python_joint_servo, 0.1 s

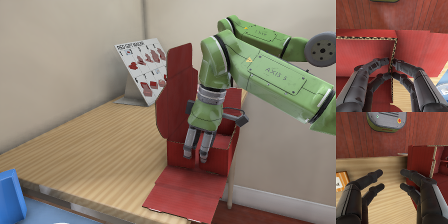R joints 14 -2 72 37 144 147 23, 533 -220 89, -1 37 -93, -2 93 37, 38, tips 19 -27 146, 18 26 146, -18 26 147, -18 -26 147. L joints -12 -12 60 66 43 -129 -31, 526 111 43, 19 1 -98, -2 100 0, 0, tips 18 2 144, 18 -12 144, -18 -7 143, -18 7 144. Torso joints 648. Base. Camera 378 621 357, 37 -86 -35, -92 -39 -3
right.servo_j([0.251, -0.027, 1.262, 0.647, 2.507, 2.564, 0.406])
right.gripper.move(0.038)
right.move_thumb(0.019, -0.027, 0.146)
right.move_index(0.018, 0.026, 0.146)
right.move_middle(-0.018, 0.026, 0.147)
right.move_ring(-0.018, -0.026, 0.147)
left.servo_j([-0.217, -0.218, 1.047, 1.150, 0.758, -2.248, -0.544])
left.gripper.move(0.000)
left.move_thumb(0.018, 0.002, 0.144)
left.move_index(0.018, -0.012, 0.144)
left.move_middle(-0.018, -0.007, 0.143)
left.move_ring(-0.018, 0.007, 0.144)
torso.move(0.648)
base.move(0.000, 0.000, 0.000)

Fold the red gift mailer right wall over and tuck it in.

right.servo_j([0.164, -0.058, 1.306, 0.690, 2.483, 2.614, 0.472])
right.gripper.move(0.041)
right.move_thumb(0.019, -0.028, 0.147)
right.move_index(0.018, 0.029, 0.147)
right.move_middle(-0.018, 0.028, 0.147)
right.move_ring(-0.018, -0.028, 0.147)
left.servo_j([-0.218, -0.213, 1.040, 1.145, 0.756, -2.243, -0.546])
left.move_thumb(0.019, -0.015, 0.134)
left.move_index(0.018, 0.003, 0.138)
left.move_middle(-0.018, 0.007, 0.137)
left.move_ring(-0.018, -0.006, 0.138)
